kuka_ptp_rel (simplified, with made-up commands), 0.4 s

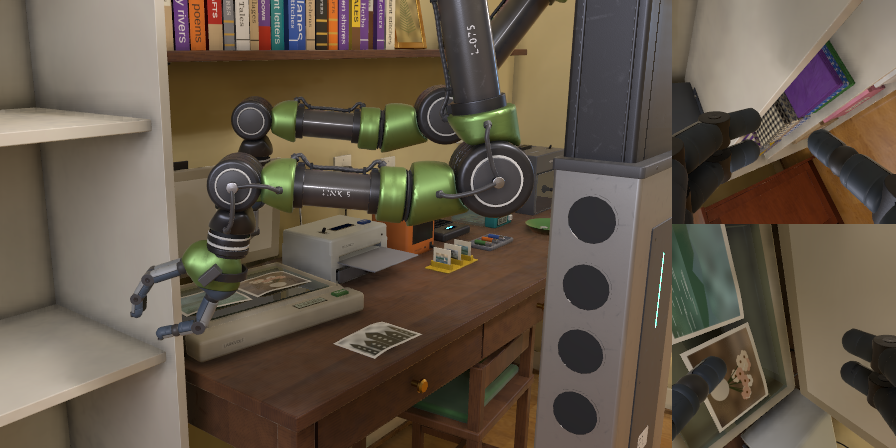R joints -39 28 67 -3 -95 53, 603 103 209, 66 -18 -73, 72 -16 68, 75, tips 0 -47 146, 12 45 147, -12 45 147. L joints 40 -20 115 0 -85 0, 370 466 170, 58 50 -64, -49 -42 -77, 31, tips 0 24 146, 12 -23 147, -12 -23 147. Torso joints 759. Camera -445 1027 546, 63 -74 -24, -76 -64 0

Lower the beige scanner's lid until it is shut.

R: PTP_REL {A1 -3.82, A2 1.55, A3 0.87, A4 -12.27, A5 7.25, A6 0.81}
R: GRIP(75.3)
